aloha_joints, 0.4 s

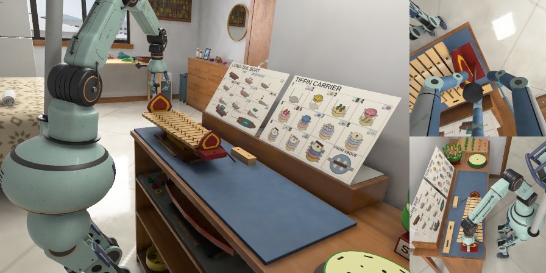R joints -44 27 90 -6 54 11, 392 377 212, 5 5 -100, 81 58 7, 41, tips 0 -29 146, 25 14 147, -25 14 147. Torso joints 289. Base. Camera -130 -968 501, 49 80 -34, 87 -50 7
[-0.763, 0.465, 1.577, -0.099, 0.945, 0.193, 0.29, 0.000, -0.029, 0.146, 0.025, 0.014, 0.147, -0.025, 0.014, 0.147, 0.289, 0.000, 0.000, 0.000]

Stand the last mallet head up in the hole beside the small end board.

[-0.766, 0.439, 1.579, -0.098, 0.969, 0.193, 0.29, 0.000, -0.029, 0.146, 0.025, 0.015, 0.146, -0.025, 0.015, 0.146, 0.289, 0.000, 0.000, 0.000]
